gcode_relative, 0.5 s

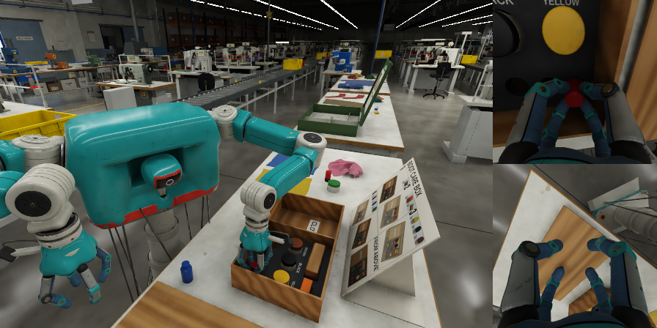R 373 -243 202, 1 0 -100, -35 94 0, 48, tips 0 -30 123, 31 0 123, 0 31 123, -31 0 123. L 417 124 62, 7 -10 -99, 95 -29 9, 21, tips 0 17 123, 18 0 123, 0 -17 124, -16 0 123. Base. Camera 817 -185 616, -73 52 -43, 58 81 -1

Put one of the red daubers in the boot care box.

T1 G91 G1 X0.0 Y0.0 Z0.0 A0.0 B0.0 C0.0 S48.4
T2 G91 G1 X-0.1 Y0.5 Z-0.4 A0.0 B0.0 C0.0 S25.7
T2 M100 (thumb) 0.0 11.5 3.9
T2 M100 (index) 15.2 -1.0 6.0
T2 M100 (middle) -2.0 -15.2 5.3
T2 M100 (ring) -13.2 -1.0 4.6
